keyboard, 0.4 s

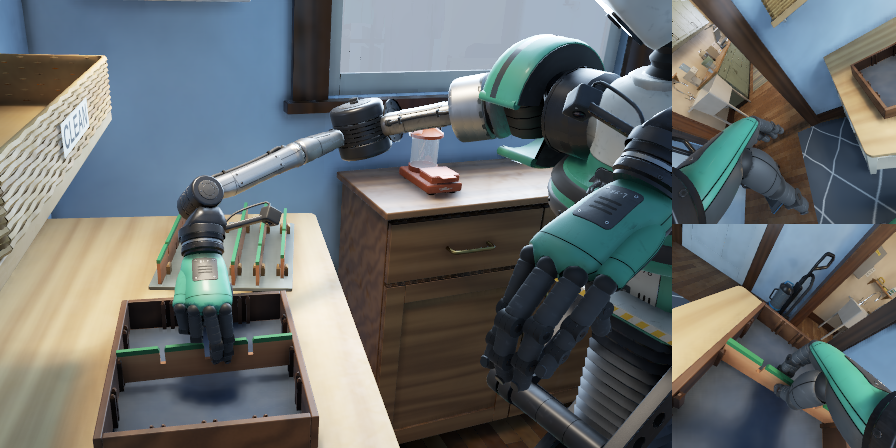R -142 515 758, 4 99 -10, 20 -11 -97, 0, tips 16 39 124, 24 54 125, 9 54 125, -10 43 56, -22 41 51. L 186 277 441, 0 100 1, 87 0 49, 96, tips 15 12 123, 21 -106 124, 4 -106 125, -13 -107 122, -28 -104 102. Camera 569, 2 38 92, 100 -4 0

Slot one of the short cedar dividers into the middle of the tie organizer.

R> f10 thumb 2 1 -1 middle 0 -1 -1
